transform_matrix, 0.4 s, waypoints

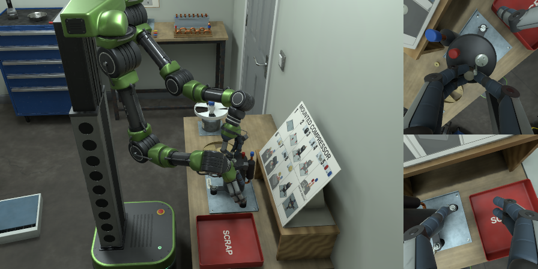R 519 -441 982, 49 -10 -86, -19 -98 0, 82, tips 0 -50 146, 12 48 147, -12 49 147. L 502 -271 1037, 10 -1 -99, -81 -58 -8, 6, tips 0 12 143, 12 -11 145, -12 -11 144. Base. Camera 284 -1480 2017, 6 81 -59, 100 -7 1
right matrix: 0.849 -0.188 0.493 0.519 -0.161 -0.982 -0.096 -0.441 0.503 0.002 -0.865 0.982; gripper: 0.082; thumb: 0.000 -0.050 0.146; index: 0.012 0.048 0.147; middle: -0.012 0.049 0.147
left matrix: 0.577 -0.811 0.101 0.502 -0.814 -0.580 -0.005 -0.271 0.063 -0.079 -0.995 1.037; gripper: 0.006; thumb: 0.000 0.012 0.143; index: 0.012 -0.011 0.145; middle: -0.012 -0.011 0.144
base: 0.000 0.000 0.000

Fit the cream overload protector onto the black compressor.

right matrix: 0.850 -0.190 0.492 0.521 -0.163 -0.982 -0.098 -0.442 0.502 0.003 -0.865 0.981; gripper: 0.081; index: 0.012 0.049 0.147; middle: -0.012 0.049 0.146
left matrix: 0.578 -0.811 0.093 0.502 -0.814 -0.581 -0.003 -0.271 0.056 -0.074 -0.996 1.033; gripper: 0.000; thumb: 0.000 -0.011 0.131; index: 0.012 0.009 0.137; middle: -0.012 0.008 0.137
